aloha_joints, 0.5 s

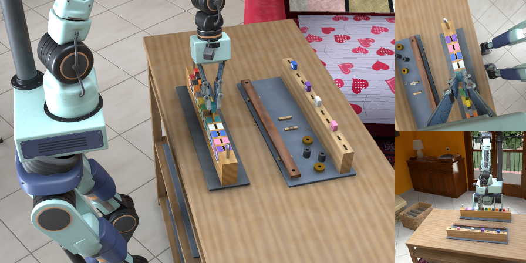R joints -20 16 -14 127 -13 40 -72, 395 -8 146, -1 -21 -98, -100 1 0, 11. Torso joints 387. Base. Camera 57 -1341 1169, 17 76 -63, 97 -23 -1
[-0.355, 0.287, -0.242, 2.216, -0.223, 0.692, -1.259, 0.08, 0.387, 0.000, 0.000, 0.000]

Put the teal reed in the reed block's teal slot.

[-0.388, 0.370, -0.278, 2.236, -0.206, 0.586, -1.254, 0.05, 0.387, 0.000, 0.000, 0.000]
